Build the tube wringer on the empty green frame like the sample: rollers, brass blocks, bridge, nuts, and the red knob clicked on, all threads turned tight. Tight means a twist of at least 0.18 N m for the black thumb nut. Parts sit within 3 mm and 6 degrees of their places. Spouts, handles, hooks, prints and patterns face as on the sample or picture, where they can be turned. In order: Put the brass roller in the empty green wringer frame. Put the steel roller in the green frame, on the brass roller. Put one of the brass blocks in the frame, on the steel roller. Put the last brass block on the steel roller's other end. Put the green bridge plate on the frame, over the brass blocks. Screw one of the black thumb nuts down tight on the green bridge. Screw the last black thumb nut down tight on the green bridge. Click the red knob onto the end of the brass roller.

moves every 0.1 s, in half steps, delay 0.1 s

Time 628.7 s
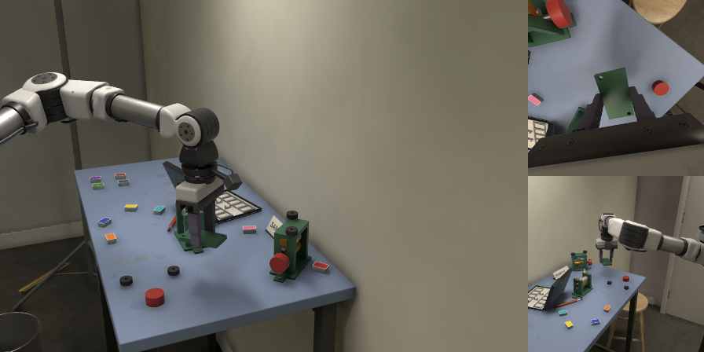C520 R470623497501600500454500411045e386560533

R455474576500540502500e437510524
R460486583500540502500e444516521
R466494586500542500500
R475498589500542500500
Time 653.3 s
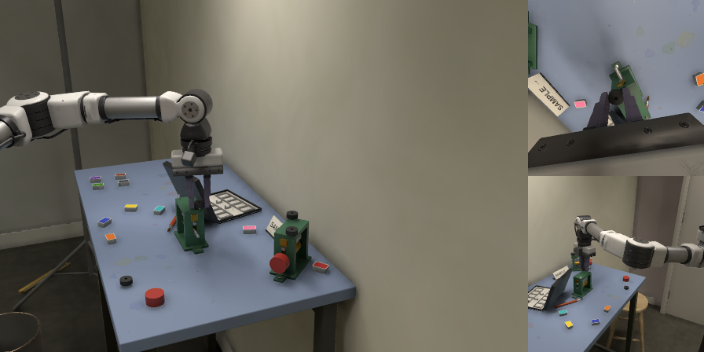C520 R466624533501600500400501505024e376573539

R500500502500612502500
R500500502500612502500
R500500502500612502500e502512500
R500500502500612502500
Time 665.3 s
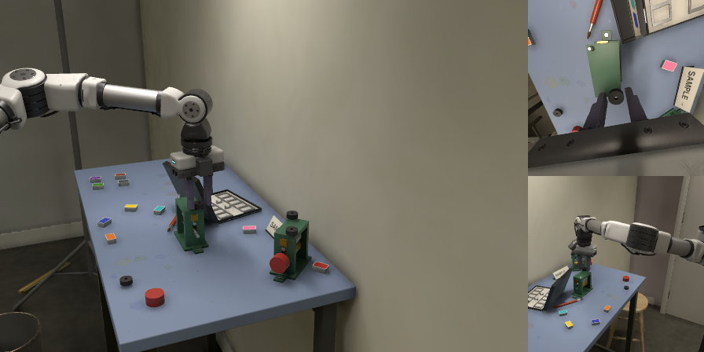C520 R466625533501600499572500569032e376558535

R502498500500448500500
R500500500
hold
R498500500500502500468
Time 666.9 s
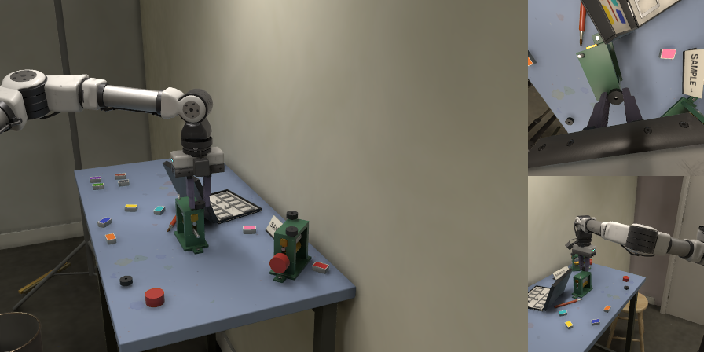C520 R466624533500600499599500515024e376561536

R500500500500610500500
R500500500500610500500e499526506
R500502500498612500500
R500502500498612500500
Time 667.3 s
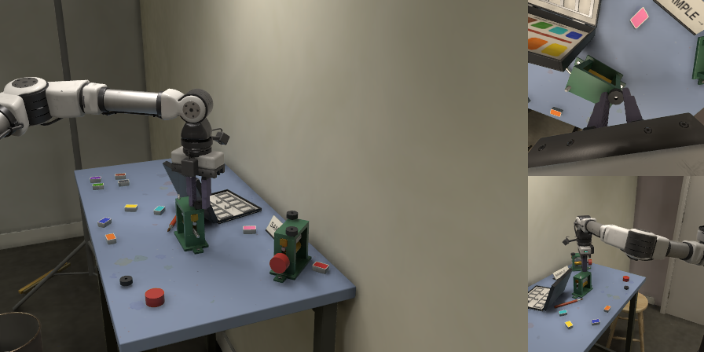C520 R467624533500600500582500443024e376566537

R500502500498612500500
R500502500498610500500
R498502500498610500500
R498502500498612500500
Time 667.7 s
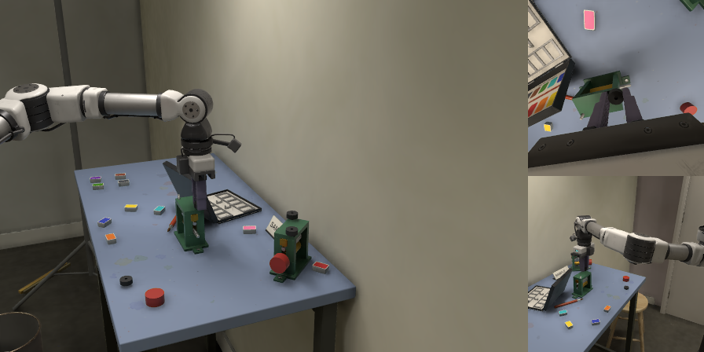C520 R467625533500600500519500402024e376569538

R498502500498612500500
R498502500498610502500
R498502502498610502500
R500502502498612502500
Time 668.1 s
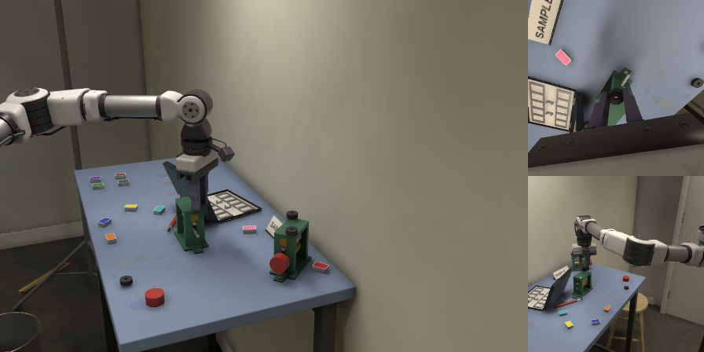C520 R467625533501600500446500416024e376571538

R500502502498612502500
R500502502500610502500
R500502502500610502500
R500502502500612502500
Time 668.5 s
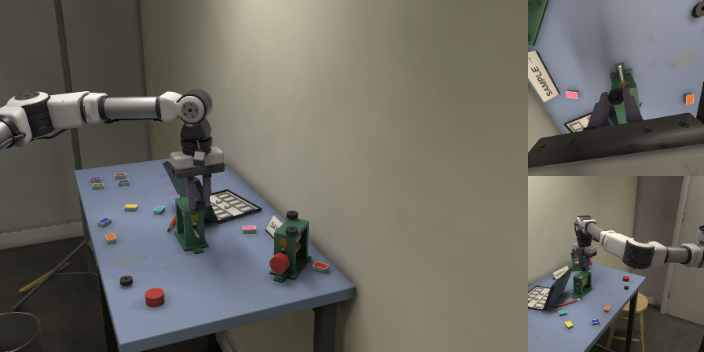C520 R467625533501600500403501477024e376573539

R500502502500612502500
R500502502500588502500
R500502502500546502500
R500502502500514502500
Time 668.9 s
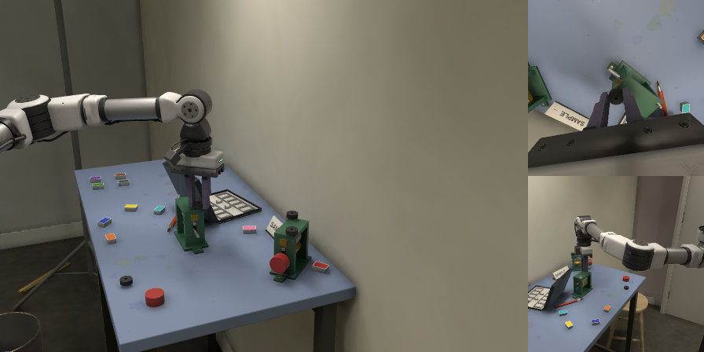C520 R466625533501600499406501535024e376574539

hold
hold
R500502502500542502500
R500502502500584502500
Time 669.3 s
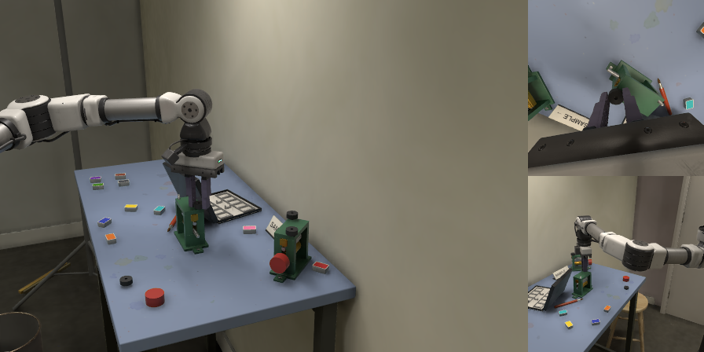C520 R466625533501600499410501544024e376574539

R500502502500608502500
R500502502500610502500
R500502502500612502500
R500502502500604502500
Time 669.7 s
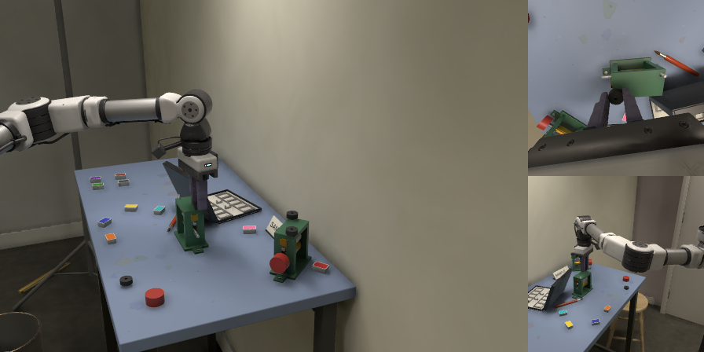C520 R466625533501600499465501594024e376576539

R500502502500568502500
hold
R500502500500506500500
hold
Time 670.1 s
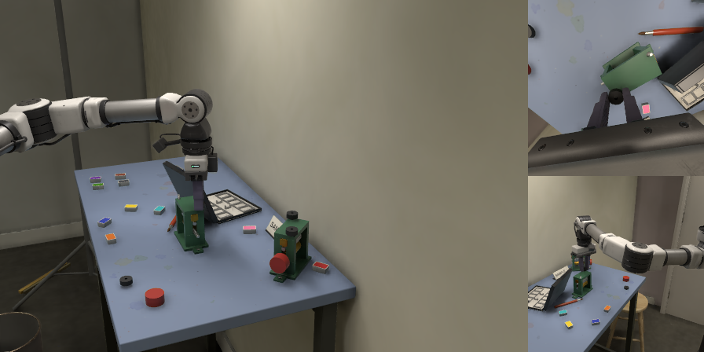C520 R466625533501600499495501600024e376576539

hold
R500502500500498502510
R500502500500498502508
hold
hold
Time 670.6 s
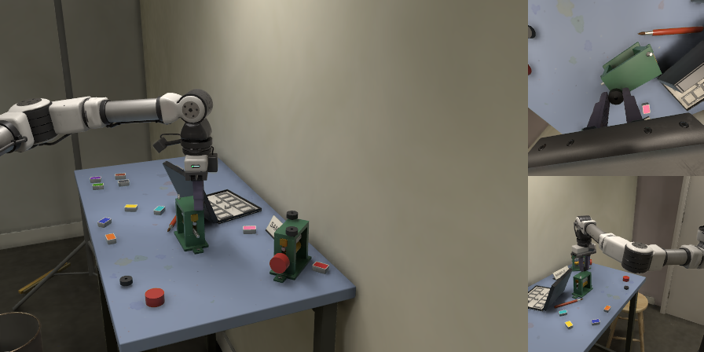C520 R466625533500600499495501600024e376576539

hold
R502500500500500500500
R502498500500476500500e500504500
R500498500502434500500
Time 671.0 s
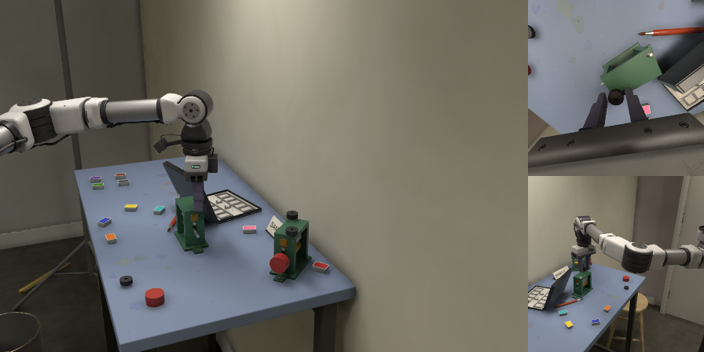C520 R466625533500600499494501600032e377576539

R500500500502402500500
R500500500500388500500
R500500500500386500500
R500500500500386500500
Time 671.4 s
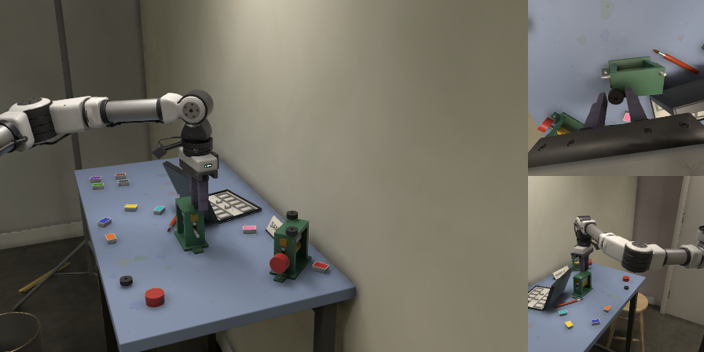C520 R467625533500600499434501575032e376575539

R500500500500386500500
R500500500500386500500
R500500500500386500500
R500500500500388500500e500496500
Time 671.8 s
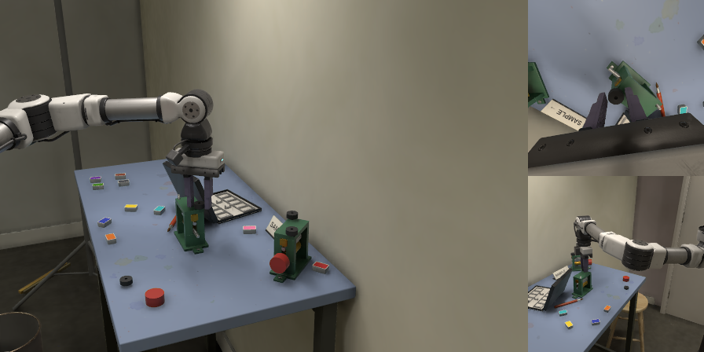C520 R466625533500600499400500506032e376573539

R500500500500388500500
R500500500500386500500
R500500500502386500500
R498500500502386500500
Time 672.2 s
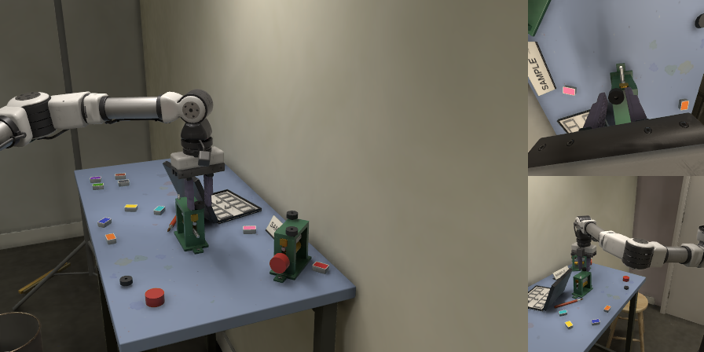C520 R467625533501600499425500434032e376572538

R500500500500386500500
R500498500500386500500
R500500500500410500500
R500500500500452500500
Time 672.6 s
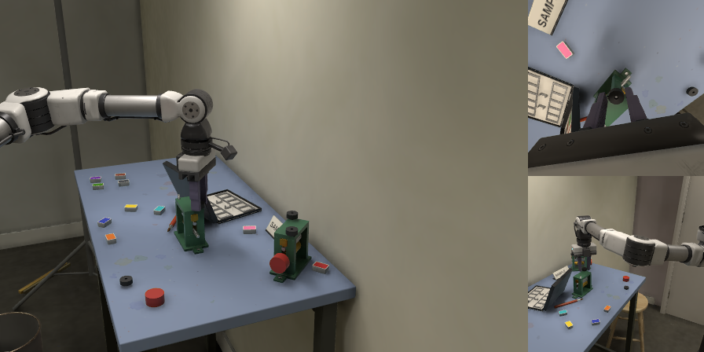C520 R466625533500600500493500400032e376569538

hold
hold
R500500500500500500468
hold
hold
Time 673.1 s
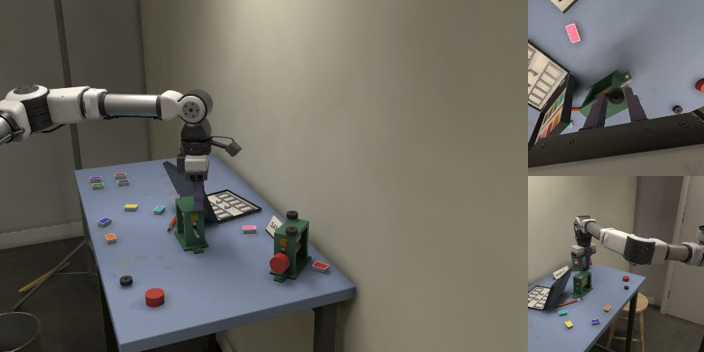C520 R466625533500600499506499400032e376569538

hold
hold
hold
R500500500500522500500
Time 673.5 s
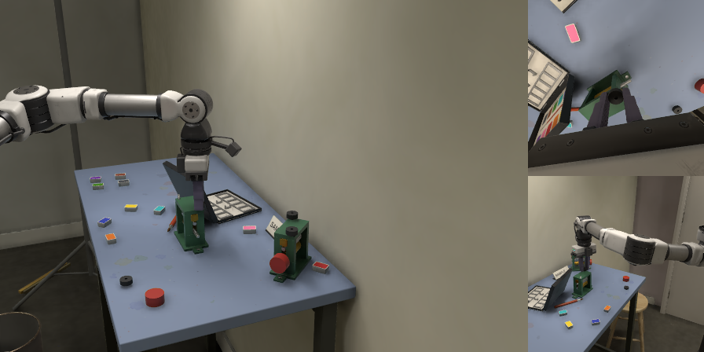C520 R466625533500600499505499400024e376569538

R500500500500562500500
R500500500500594500500
R500500500500606500500
R500500500500606500500
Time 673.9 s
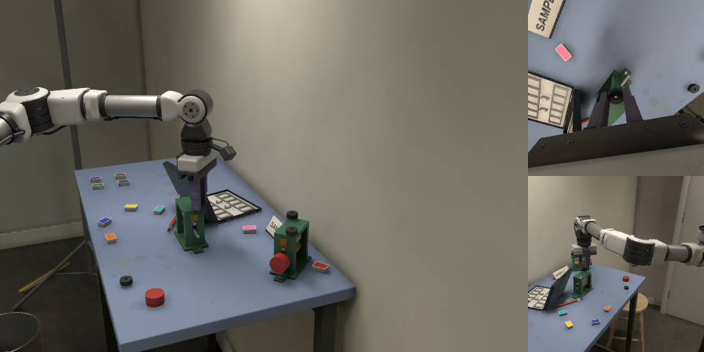C520 R466625533500600499453500412024e376570538

R500500500500608500500
R500500500500586500500
R500500500500548500500
hold
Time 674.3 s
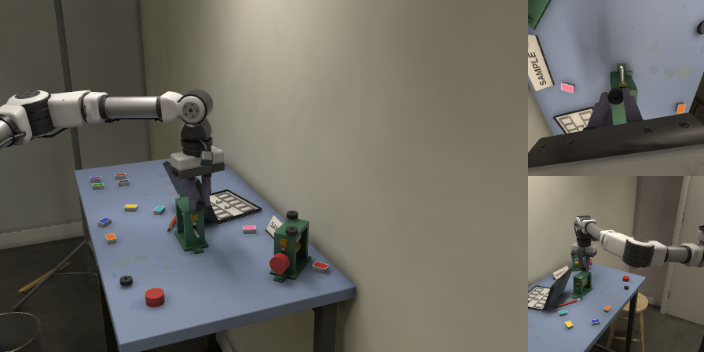C520 R466625533500600500414500449024e376572538

hold
hold
R500500500500504500510
R500500500500502500508
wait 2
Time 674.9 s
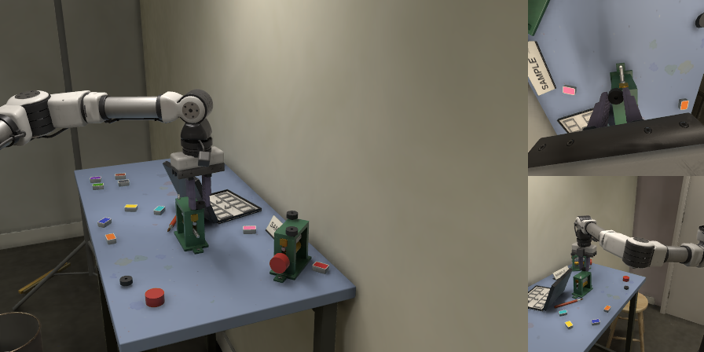C520 R466625533500600500413500450024e376572538

hold
hold
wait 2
R500488500
R498474500
